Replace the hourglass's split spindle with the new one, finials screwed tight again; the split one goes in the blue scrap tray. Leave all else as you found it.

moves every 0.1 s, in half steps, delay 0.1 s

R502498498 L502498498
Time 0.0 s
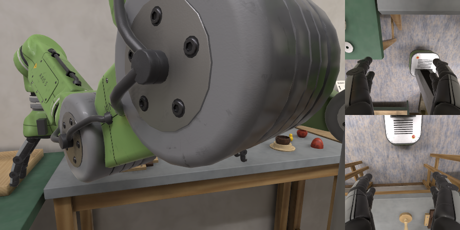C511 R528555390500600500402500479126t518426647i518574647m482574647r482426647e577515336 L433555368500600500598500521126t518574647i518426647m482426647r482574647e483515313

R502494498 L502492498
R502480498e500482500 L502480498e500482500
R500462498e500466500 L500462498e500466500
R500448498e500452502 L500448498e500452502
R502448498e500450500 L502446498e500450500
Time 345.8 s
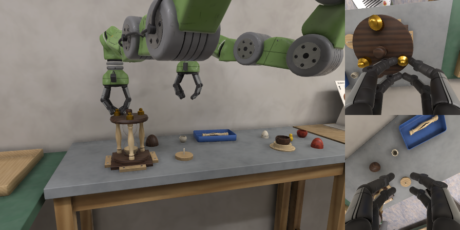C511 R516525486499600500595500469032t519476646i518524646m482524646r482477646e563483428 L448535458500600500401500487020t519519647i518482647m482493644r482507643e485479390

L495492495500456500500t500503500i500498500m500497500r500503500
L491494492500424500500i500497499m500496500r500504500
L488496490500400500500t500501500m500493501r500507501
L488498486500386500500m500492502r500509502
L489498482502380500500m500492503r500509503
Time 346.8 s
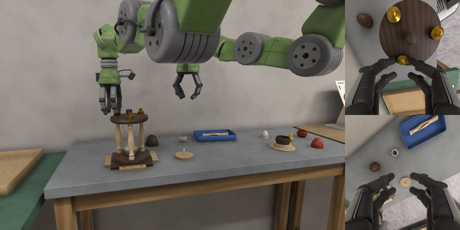C511 R516525486500600499595500469032t519476646i518524646m482524646r482477646e563483428 L444533453500600500512500401028t519522647i518478646m482479646r482521646e484471386

L509506483500400500500i500510500r500495500
L508504489500428500500t500495500i500504500r500495500
L505502495500464500500t500500499m500504500r500495500
L503502496t500500499i500499499m500504500r500495500
Lm500504501
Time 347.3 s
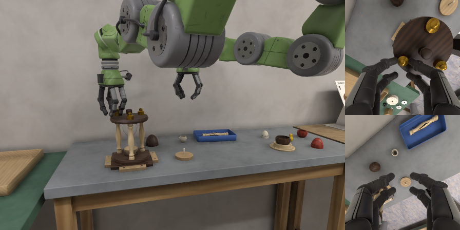C511 R516525486499600500595500469032t519476646i518524646m482524646r482477646e563483428 L446534450500600500576500434021t518519647i518482647m482483646r482516647e485471383

Lt500494499i500506499m500503499r500496499
Lt500491497i500512496m500508496r500492496
Lt500488496i500515495m500511494r500489494
hold
Li500515495m500505498r500495498
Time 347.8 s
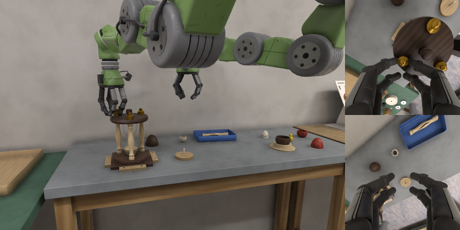C511 R516525486499600500595500469032t519476646i518524646m482524646r482477646e563483428 L446535450500600500576500435019t518518646i518483646m482492643r482507643e486471383

L501498496
hold
hold
L498498500500530500500
L495498503500562500500
L494498509500590500500
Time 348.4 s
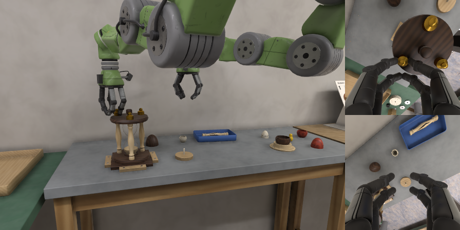C511 R516525486499600500595500469032t519476646i518524646m482524646r482477646e563483428 L446535451500600500566500425018t518518646i518483646m482493643r482506643e485472383

L494498511500608500500
L497498514500618500500
L501498515500622500500
L505498515500624500500
L510498514500624500500
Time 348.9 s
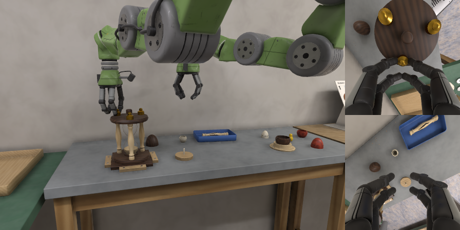C511 R516525486499600500595500469032t519476646i518524646m482524646r482477646e564483428 L445535455500600500474500404018t518517646i518483646m482493643r482506643e484474387

L512498510500622500500
L515498509500618500500
L513498505500606500500
L512498500502588500500t500493498i500511496m500503499r500497499
L509498498500554500500t500498500i500504499m500501500r500499500
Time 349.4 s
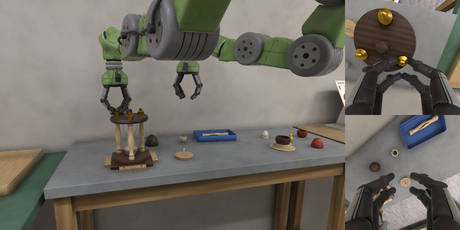C511 R516525486499600500595500469032t519476646i518524646m482524646r482477646e564483428 L448535458500600500404500472018t518517646i518483647m482493643r482506643e484478390

Lt500501500i500499500m500499500r500501500
L500496498500504500500t500501500m500499500r500501500
L501494496502496500500t500502500i500499500m500498500r500502500
L497492495500470500500t500503500i500498500m500497500r500503500
L493492495500440500500t500503500i500497500m500496500r500504500
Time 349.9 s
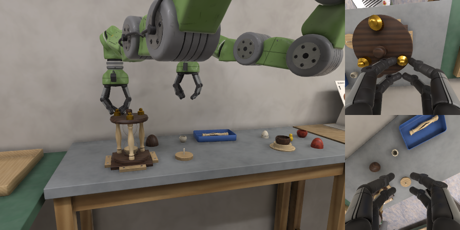C511 R516525486500600499595500469032t519476646i518524646m482524646r482477646e563483428 L448534458500600500401500485023t518519647i518480647m482491643r482507643e485479390

L489494492500412500500t500501499m500497500r500503500
L488498488500394500500i500499499m500494501r500508501
L489498484500382500500m500492502r500509502
L492498480500378500500t500501501m500492503r500509503
L496498479502376500500t500501501m500494502r500506502
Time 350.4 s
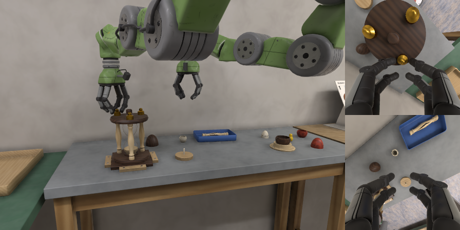C511 R516525486500600499595500469032t519476646i518524646m482524646r482477646e563483428 L445533456500600500448500414026t518521646i518478646m482483645r482516645e484474389

L498498479502376500500r500504501
L504500478500378500500
L506502479500382500500t500497500i500502501m500502501r500498501
L507504483500394500500t500495500i500506501m500504501r500496501
L509504487500412500500t500495500i500504500m500504500r500496500
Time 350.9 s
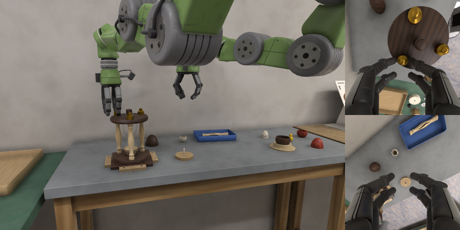C511 R516525486500600499595500469032t519476646i518524646m482524646r482477646e563483428 L445534451500600500551500414025t518521647i518479647m482480647r482520647e485470384

L508502491500446500500t500495500i500506500m500506500r500494500
L505502495t500497499i500503499m500503499r500497499
Lt500494498i500509497m500507498r500493498
L500500500500506500500t500491496i500514494m500511495r500489495
L498500502500530500500t500490496i500516494m500512495r500488495
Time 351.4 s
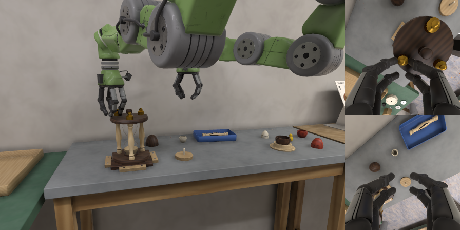C511 R516525486499600500595500469032t519476646i518524646m482524646r482477646e563483428 L446534450500600500575500434019t518518647i518483647m482487646r482513646e486471383

L495500505500558500500t500489496i500516494m500509496r500490496
L494500509500588500500r500495498
L496498511500608500500
L499498514500618500500
L503500517500622500500
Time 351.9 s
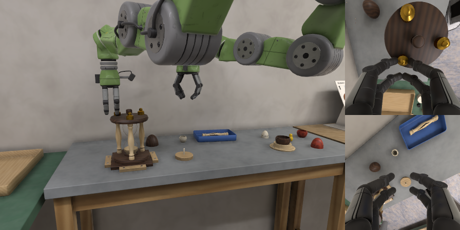C511 R516525486500600500595500469032t519476646i518524646m482524646r482477646e563483428 L444535453500600500517500401018t518517647i518483646m482494643r482506643e484473385

L507500516500624500500
L510498514500624500500
L512498510502622500500
L515498507502618500500
L516500503500606500500
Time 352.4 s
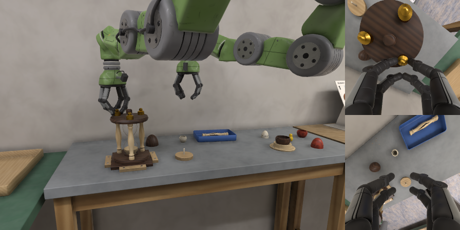C511 R516525486499600500595500469032t519476646i518524646m482524646r482477646e564483428 L446535457500600500420500440018t518517647i518483646m482494643r482506643e484476389

L514500501500588500500t500492497i500512496m500503499r500497499
L509500498500554500500t500497499i500504499m500501500r500499500
L503498496t500501500i500499500m500499500r500501500
L501496496i500499500m500499500r500501500
L501494496500496500500t500502500i500499500m500498500r500502500
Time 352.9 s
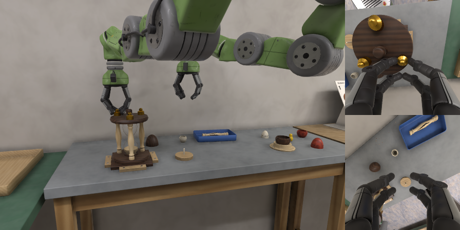C511 R516525486499600500595500469032t519476646i518524646m482524646r482477646e564483428 L448535458500600500401500488020t518518647i518481647m482493643r482507643e485479390

L497492495500472500500t500503500i500498500m500497500r500503500
L493492495502442500500t500504500i500497500m500496500r500504500
L489494492502412500500t500502500i500497499
L488498488500392500500m500495501r500505501
L489496484500380500500i500500499m500493502r500507502
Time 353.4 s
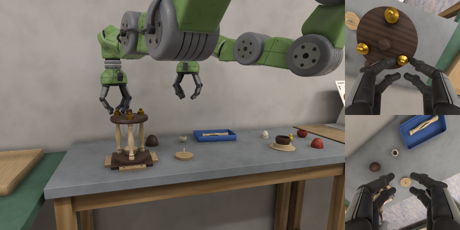C511 R516525486499600500595500469032t519476646i518524646m482524646r482477646e563483428 L446534457500600500417500444028t518522647i518478647m482489643r482511643e484477389

L489496482500376500500m500492503r500508503
L496498479500376500500m500493502r500507502
L498498477500376500500i500500501
L504502478500380500500m500497501r500503501
L506502481500384500500t500497500i500501501m500502501r500498501
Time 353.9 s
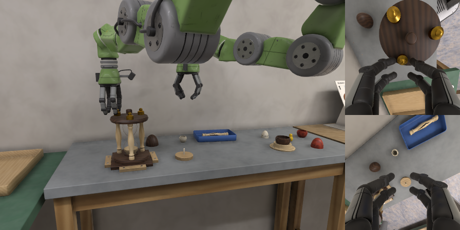C511 R516525486500600499595500469032t519476646i518524646m482524646r482477646e563483428 L444533453500600500512500401028t518522647i518478646m482480646r482520646e484471386

L509504483500394500500t500495500i500505500m500504501r500496501
L509504485500410500500t500495500i500506500m500505500r500495500
L508502491500446500500t500499500i500506500m500506500r500494500
Li500506500m500505500
L502500498t500495498i500505498m500505498r500495498
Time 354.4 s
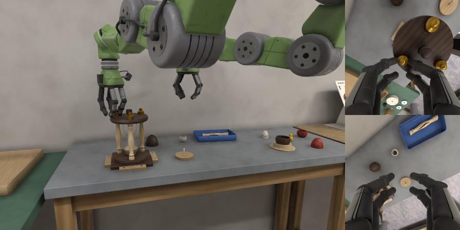C511 R516525486500600500595500469032t519476646i518524646m482524646r482477646e563483428 L446534450500600500575500434021t518519647i518482647m482485647r482515647e485471383

L500500498500500500500t500491497i500510496m500508496r500491496
Lt500488495i500514493m500512494r500488494
Lt500488496m500509496
L502498498500506500500i500514495m500506498e497506506
L498498502500530500500r500495498
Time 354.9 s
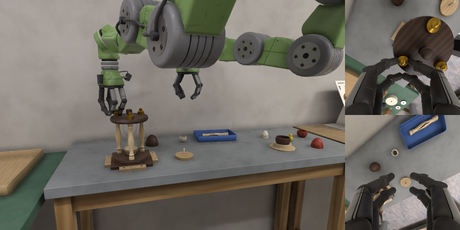C511 R516525486499600500595500469032t519476646i518524646m482524646r482477646e563483428 L446535450500600500575500434018t518517646i518483646m482494643r482506643e485472383

L495498505500558500500
L494498509500588500500
L495500513500608500500
L499500516500618500500
L501498515500622500500
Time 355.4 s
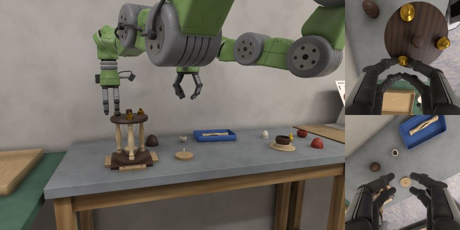C511 R516525486499600500595500469032t519476646i518524646m482524646r482477646e563483428 L444535453500600500517500401018t518517647i518483647m482494643r482506643e484474385

L505498515500624500500
L510498514502624500500
L514500511502622500500
L515500509500618500500
L515498505500606500500
